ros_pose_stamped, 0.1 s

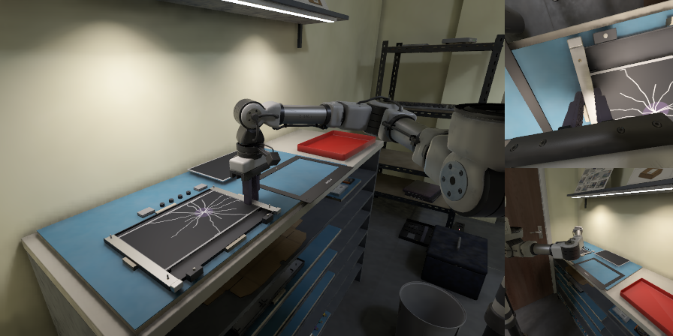R 697 -46 34, 0 0 -100, 10 100 0, 19. Base. Camera 337 512 376, 50 -79 -36, -85 -53 -2
pose: {position: {x: 0.6968, y: -0.0457, z: 0.0345}, orientation: {x: 0.048, y: 0.999, z: -0.001, w: 0.000}}
gripper: {position: 0.0190}
base: {forward: 0.0000, left: 0.0000, turn_left: 0.000}

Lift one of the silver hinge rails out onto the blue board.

pose: {position: {x: 0.6968, y: -0.0457, z: 0.0375}, orientation: {x: 0.049, y: 0.999, z: -0.001, w: 0.000}}
gripper: {position: 0.0130}
base: {forward: 0.0001, left: 0.0000, turn_left: 0.000}
